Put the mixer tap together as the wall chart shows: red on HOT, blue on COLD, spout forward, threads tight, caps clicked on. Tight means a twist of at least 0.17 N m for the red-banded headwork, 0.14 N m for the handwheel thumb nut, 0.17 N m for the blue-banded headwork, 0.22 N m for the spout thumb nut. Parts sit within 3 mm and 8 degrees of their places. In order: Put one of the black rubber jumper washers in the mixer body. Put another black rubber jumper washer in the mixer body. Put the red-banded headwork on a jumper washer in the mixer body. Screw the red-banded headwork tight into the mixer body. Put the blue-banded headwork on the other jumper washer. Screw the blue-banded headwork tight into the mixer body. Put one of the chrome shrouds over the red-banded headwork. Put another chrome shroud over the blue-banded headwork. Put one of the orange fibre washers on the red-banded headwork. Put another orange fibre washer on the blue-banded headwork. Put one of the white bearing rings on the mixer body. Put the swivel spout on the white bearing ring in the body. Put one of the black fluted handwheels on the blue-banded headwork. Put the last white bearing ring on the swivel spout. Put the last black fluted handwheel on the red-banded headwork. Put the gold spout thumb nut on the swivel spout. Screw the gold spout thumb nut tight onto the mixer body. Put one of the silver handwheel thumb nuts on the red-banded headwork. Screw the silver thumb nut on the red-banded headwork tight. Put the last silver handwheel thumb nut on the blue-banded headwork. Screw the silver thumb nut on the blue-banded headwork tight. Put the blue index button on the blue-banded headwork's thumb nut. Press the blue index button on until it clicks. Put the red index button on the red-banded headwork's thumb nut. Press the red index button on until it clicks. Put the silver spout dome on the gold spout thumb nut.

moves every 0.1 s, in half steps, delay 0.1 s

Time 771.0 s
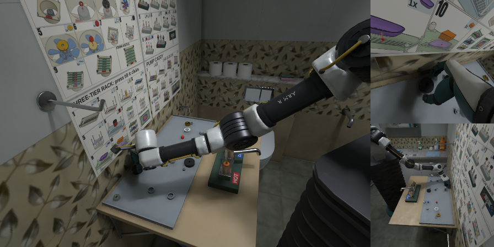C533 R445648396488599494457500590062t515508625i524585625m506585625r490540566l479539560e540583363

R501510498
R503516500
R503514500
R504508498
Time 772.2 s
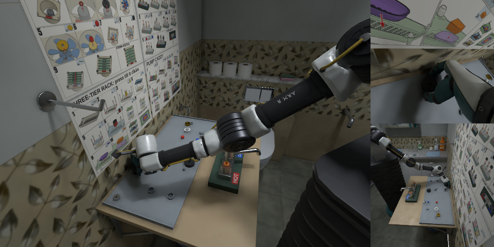C533 R445653396488599494457500590053t515513625i524579625m506583625r490540566l479539560e538581360

Rt500504500i500495500m500495500
Rt500504500i500495500m500495500
Rt500499500i499500500
Rm500495500
Rm500495500
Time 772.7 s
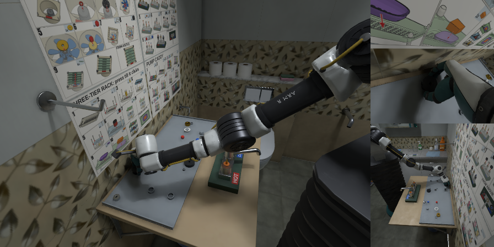C533 R445653396488599495457500590046t515516625i524575626m506578625r490540566l479539560e538581360

Rm500495500
Rm500495500
Rm500494500
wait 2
Rt500505499i500498500m500497499
Rt500512498i500495499m500495498r500500498l500501498
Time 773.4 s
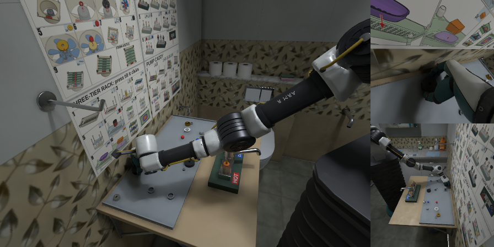C533 R445653396488599495457500590045t515515625i523575625m507575626r490540566l479539560e538581360

Rt501519497i500492499m499492497r500500497l501500497
Ri500492498m499490497
R503496500t501517497i499491498r500500497l501501497
R503488500i499490498m500490498r500500497l501501497
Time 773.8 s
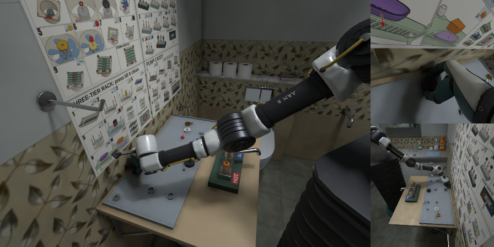C533 R445653395488599494457500590041t515518624i524574625m506574625r490540563l479539557e538582360

R504478498t501517497
R510460497r500500497l500500498
R518446496
R527436493t501516497i499492499m500492498r500501497l500500498
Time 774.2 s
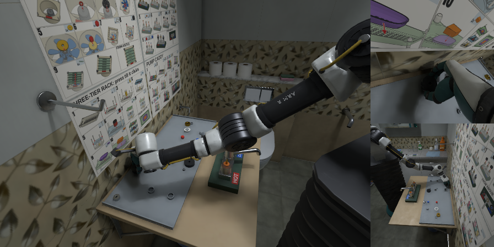C533 R445649395488599494457500590040t515518624i524573625m506573625r490540560l479540554e541583363

R531434488t501518497i499491499l500501498
R525446489
R517464493r499501498l500501499
R510482497l500501499
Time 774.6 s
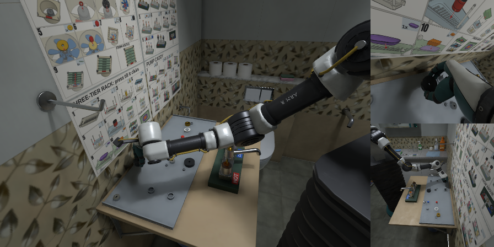C533 R451637393487599494457500590040t515518624i524573625m506573625r490541557l479541552e549586372

Rt501512498i499494499m500494499
Rr500502499
Rm500494498
R501494498
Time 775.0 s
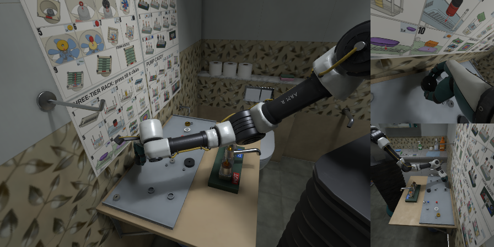C533 R452636393488599494457500591041t515518625i524574626m506573626r490542556l478542551e550586373

B497498498
B491494493
B484490489
B478486484
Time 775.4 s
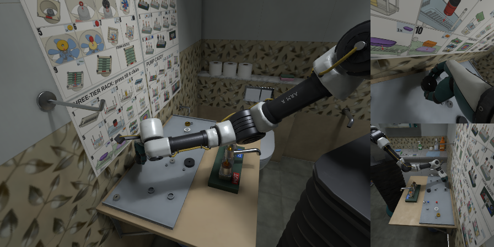C533 R453636395488599495458500591041t515518624i524574626m506573625r490543556l478542551e552586375

B473483480
B468480477
B464478475
B462477473
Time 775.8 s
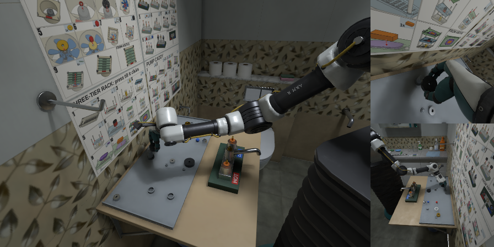C533 R466636416487599495463500593041t515518624i524574626m506573625r490543556l478542551e564586390

B461476472
R502496497 B460475471
Rt502512498i498493499 B461476472
B464478474
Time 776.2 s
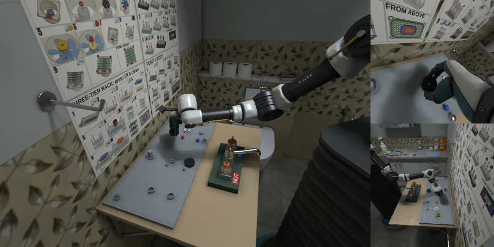C533 R488636445487599496471500596041t515518624i524574626m506573625r490543556l478542551e582586411

B467479476
B471481478
B476485482
B481488486
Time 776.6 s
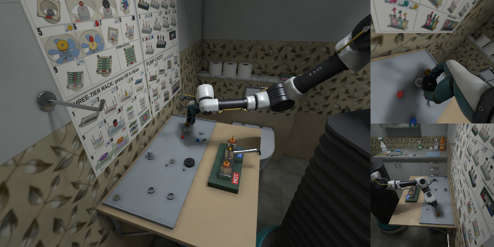C533 R509635469486599497479500598041t516517624i523574626m506573625r490543556l478542551e600586427

B487492491
B494496496
hold
Rt500513498m501495499
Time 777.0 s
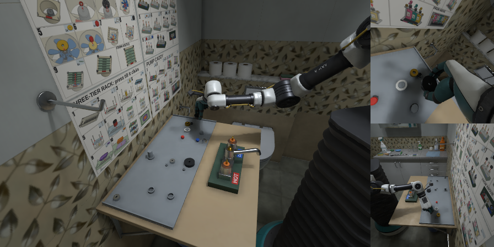C533 R518635478486599497482500598041t516517624i523574626m506573625r490543556l478542551e608586433

hold
hold
hold
hold
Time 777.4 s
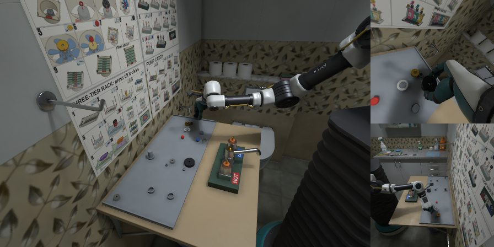C533 R517636477487599497482500598041t516518624i523574626m507573625r490543556l478542551e607586433

hold
hold
R506494492500498500500
R511490481500496500500
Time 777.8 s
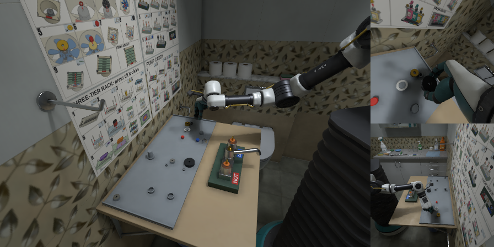C533 R517636477487599497482500598041t515518624i523574626m507573625r490543556l478542551e607586433

R520486470500492500500
R529480457500490500500
R539474439500486500500t500513498i499492498m500494499
R545470424500482500500
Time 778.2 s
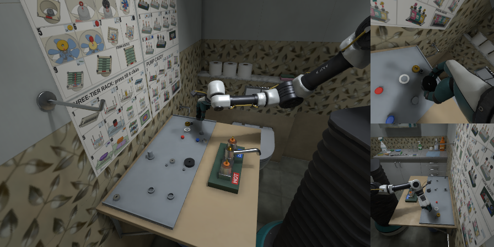C533 R521633471487599497476500597041t515518624i523574626m507573625r490543556l478542551e614588435

R553466410500478500500t500515497m500493498
R560462400498474499500t501517497i499491498m500492498
R565462394498472499500t501518497
R565464389498472499500
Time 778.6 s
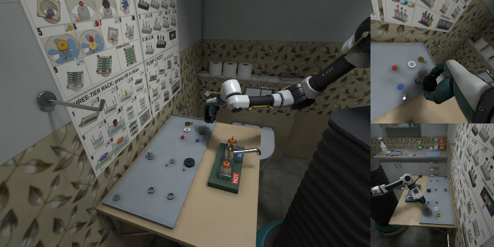C533 R531627453487599495462499592041t515518624i523573625m507573626r490543556l478542551e628591437

R567466388498474499500
R564468391498474499500
R556476402501476498500
R544486418501480498500
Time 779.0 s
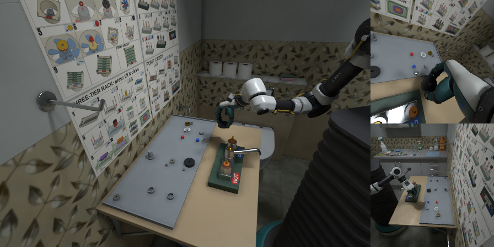C533 R546620430488599492445500583041t515518624i523573625m507573626r490543556l478542551e640598427

R532500442498486499500
R518514469498492499500t501515497i499492498m500493498
R507520487t501513498i499493499m500494499
R501520496t501512498
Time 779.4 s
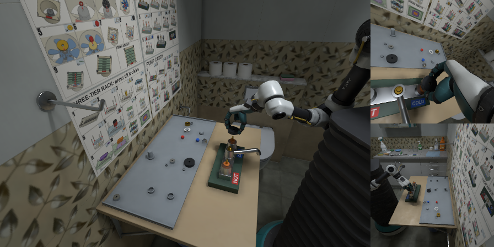C533 R553620418490599491436500577041t515518624i523573625m507573626r490543556l478542551e647603412

R500514497
R500508497m500494498
hold
hold
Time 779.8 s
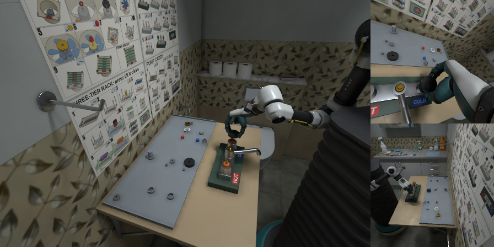C533 R553623418490599491436500577041t515517624i523573625m507573626r490543556l478542551e649603410

hold
hold
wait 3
R498498496
hold
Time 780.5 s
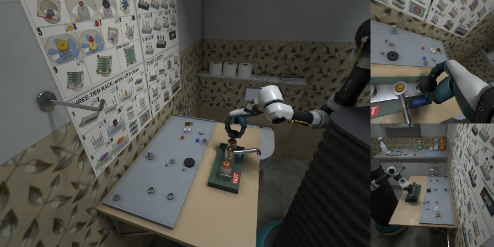C533 R553623418490599491436500577041t515517624i523573625m507573626r490543556l478542551e649603411

hold
hold
R498498499
R499498502
R499500502
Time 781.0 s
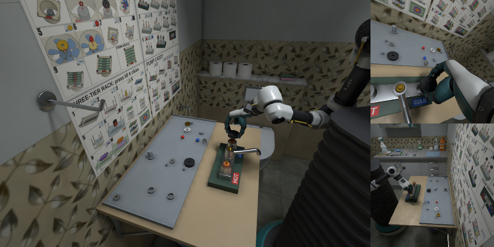C533 R553624418490599491436500577041t515517624i523573625m507573626r490543556l478542551e649604410

R500502500
R500504497
R500504497
R500504497
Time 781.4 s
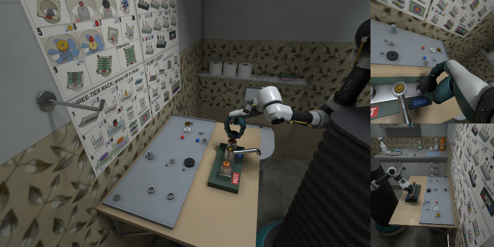C533 R553625418490599491436500577041t515517624i523573625m507573626r490543556l478542551e649603411

R501506498t502513498
R501510498
R500514497
R500516497
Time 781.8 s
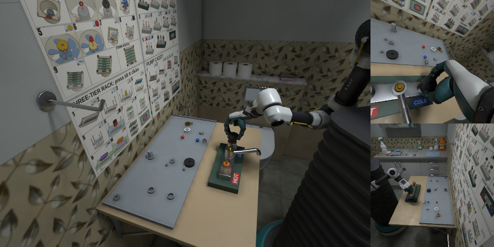C533 R553627418490599491436500577041t516517624i523573625m507573626r490543556l478542551e650603411

R500516497
R500510497
hold
hold
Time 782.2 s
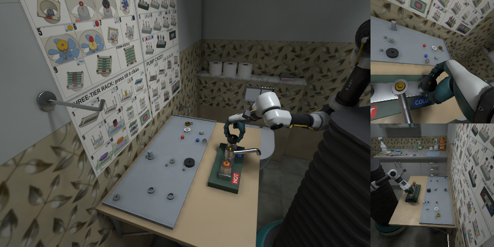C533 R553630418490599491436500577041t516517624i523573625m507573625r490543556l478542551e651603410

Rt500510499i499495499m500496499
R500498497500498500500t500503500i500498500m500499500
Rt500499500i500501500m500501500
Rt500497500i500503500m500503500
Rt500495500i500505500m500505500
Rt500494500i500508500m500509500r500498504l500498504
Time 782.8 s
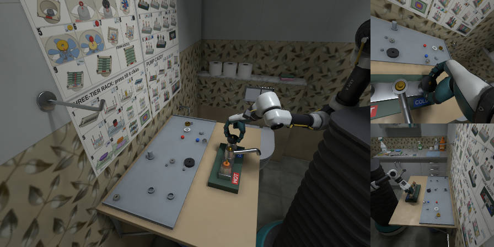C533 R553630418490599491435500576044t516515625i523575625m506574626r490543556l478542551e651603410

Rt500497500i500506500m500507500l500499503
Rm500504500r500498507l501498506
Rr500500504l500500503
R498486499t499501500r500500502l500500503
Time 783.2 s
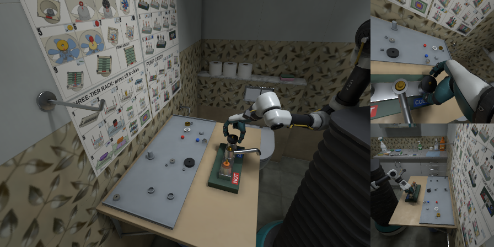C533 R553630418490599491435500576057t516511625i523582625m506582626r490541560l478540554e651603410

R497472500r500500502l500500502
R489454509502498501500r500500502
R474448523503492500500
R448462548502484497500r500500502l501500501
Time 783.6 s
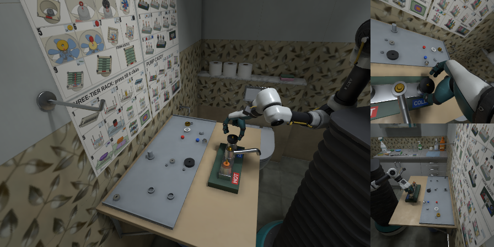C533 R552625419489599491435500576056t515512625i523582625m506582626r490541564l478540558e649603413

R425486569504480495500
R414504581505476494500
R411518581505476496500r500499501l500499501
R414528578504476498500
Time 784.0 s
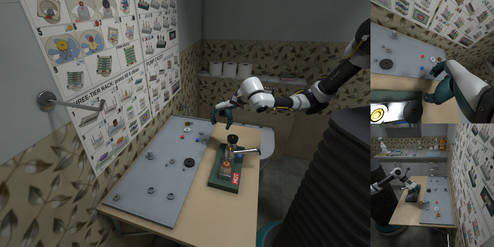C533 R538621433494600493425501566056t515512625i523582625m506582626r490541565l479540559e636594435

R416534578506476499500
R418538576507476497500
R419542575507476497500
R425544569506478499500
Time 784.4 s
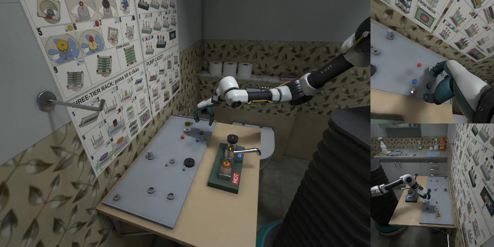C533 R520629450498600495414501552056t515512625i523582625m506582626r490540566l479539560e623588440

R431546564506480502500
R441544554506484502500
R452542542506486499500
R470538525504490501500
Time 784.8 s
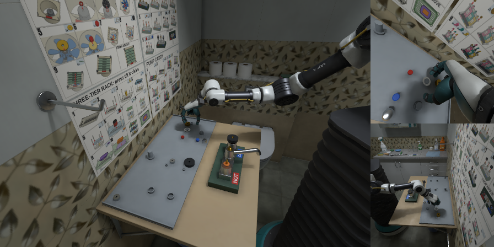C533 R505638465500600498408501539056t515512625i523582625m506582626r490540566l479539560e605584435

R486532509503494502500
R498528499
R501520496
R502512497
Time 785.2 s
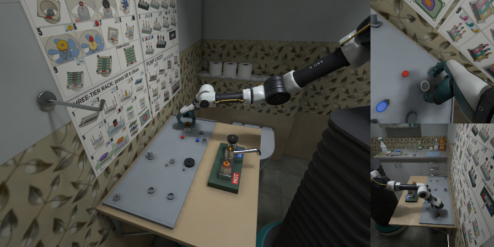C533 R500646469500600499406500534056t515512625i523582625m506582626r490540566l479539560e596581430

R502506497
R502502497
hold
hold
